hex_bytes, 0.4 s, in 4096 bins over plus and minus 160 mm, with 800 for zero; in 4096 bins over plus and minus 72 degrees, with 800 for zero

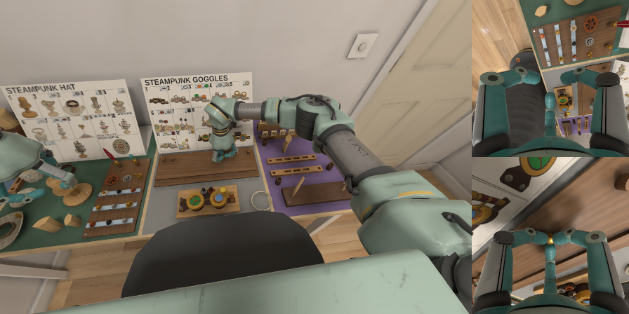R -53 572 444, 0 100 0, 50 0 -87, 9, tips 0 -13 132, 11 6 132, -10 6 132. L -412 353 190, 0 100 0, -42 0 91, 36, tips 0 26 132, 23 -13 132, -23 -13 133. Base. Head -8 52. Camera 1387, 0 79 61, 100 0 0

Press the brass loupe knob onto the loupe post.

7E38434D9800800800FFF80081B7F37D27E07EB81B7F57F3800800800800800800BFE800800800800800800800800800800800800800800
